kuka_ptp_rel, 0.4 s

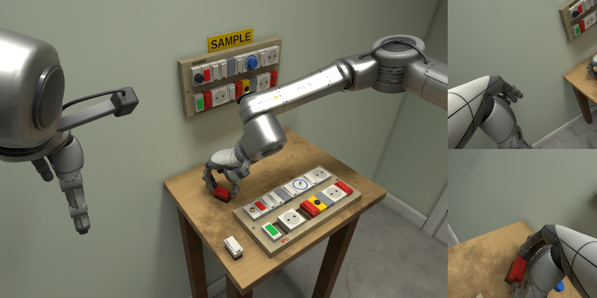R joints 87 35 -86 91 -122 57 -115, 634 45 31, 0 0 -100, 93 38 0, 44, tips 13 20 134, 26 80 135, 7 80 136, -11 43 71. L joints 46 90 -9 114 -94 90 -143, 502 364 315, 0 0 -100, -100 0 0, 104, tips 9 10 133, 25 -112 135, 6 -113 135, -11 -113 131. Torso joints 630. Base. Camera 140 355 605, 67 -43 -60, -56 -83 -2

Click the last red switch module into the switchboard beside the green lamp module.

R: PTP_REL {A1 0.17, A2 0.10, A3 0.08, A4 0.08, A5 0.22, A6 0.10, A7 -0.09}
R: GRIP(26.1)
R: SET_thumb({thumb_x 1.2, thumb_y 22.2, thumb_z -5.8})
R: SET_index({index_x -1.0, index_y -9.5, index_z -2.7})
R: SET_middle({middle_x 0.0, middle_y -10.0, middle_z -3.6})
R: SET_ring({ring_x 0.0, ring_y 0.0, ring_z -3.1})
